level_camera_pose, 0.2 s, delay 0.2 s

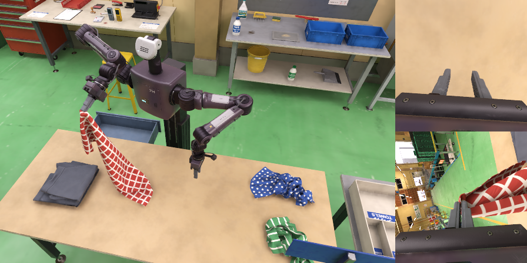R -513 818 931, -46 47 -76, 24 88 40, 2. L 12 1252 882, -3 98 -18, -33 -18 -93, 40. Base. Camera 2217, 1 72 70, 100 -1 0
R372705483454547424524588540002 L503813471497598482467482407040 B500500500

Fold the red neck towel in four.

R379703469454544423523590538000 L496819472497598482472481406040
